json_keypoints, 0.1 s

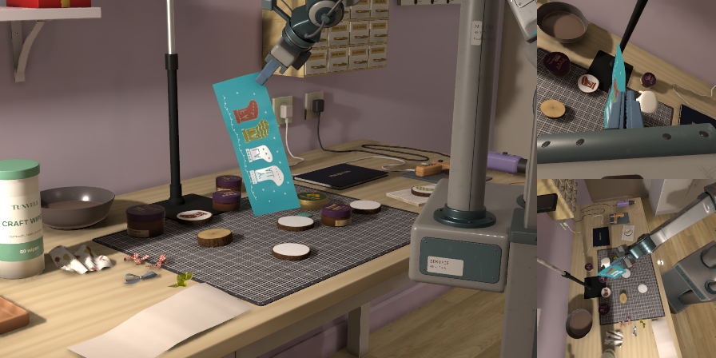R 321 614 321, 28 67 -69, 93 -1 37, 2. Camera -1199 56 516, 91 33 -25, 34 -94 1
{"arm": {"points": [286.8, 533.6, 404.0, 310.9, 613.9, 317.5, 330.9, 613.7, 325.5]}}

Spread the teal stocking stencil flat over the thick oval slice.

{"arm": {"points": [281.4, 533.1, 392.6, 299.7, 615.0, 306.0, 322.1, 615.8, 314.9]}}
